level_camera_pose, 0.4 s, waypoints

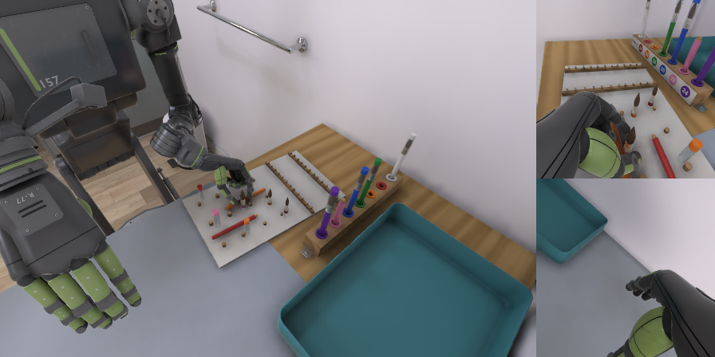R -196 325 151, 0 100 0, 70 0 -71, 96, tips 15 -12 123, 21 106 124, 4 106 125, -13 107 122, -28 104 102. L -56 530 435, 38 74 -55, -82 -1 -58, 15, tips 15 -26 124, 16 -68 125, 6 -44 74, -10 -40 66, -21 -39 60. Base. Camera 570, 2 73 69, 100 -2 0
R451581288500600500570500429096t500500500i500500500m500500500r500500500l500500500 L486632359538574445418499442015t500500500i500500500m500500500r500500500l500500500 B500500500

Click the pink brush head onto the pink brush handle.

L486635359538574445418500443008t500495499i500505499l500499500 B500501500
